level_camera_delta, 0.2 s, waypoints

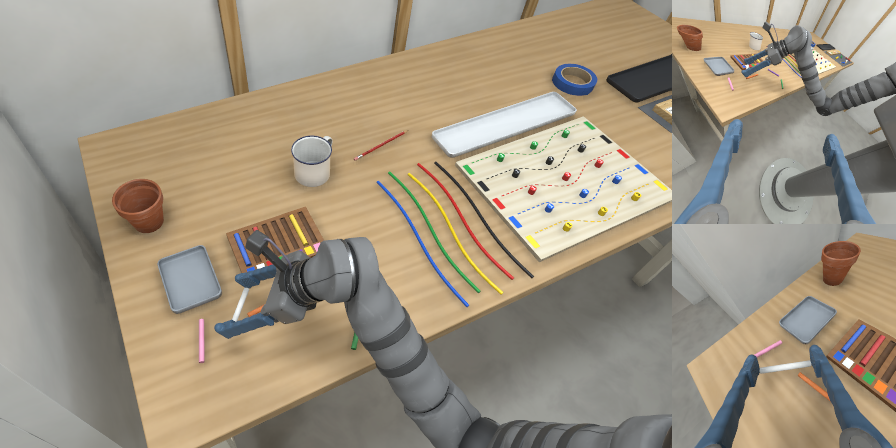R -147 710 370, -70 70 15, 21 1 98, 79. L -171 537 -53, 46 54 70, 89 -22 -41, 124. Camera 795, 2 80 61, 100 -3 0

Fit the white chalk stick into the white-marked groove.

R498497587501462502497 L500500500
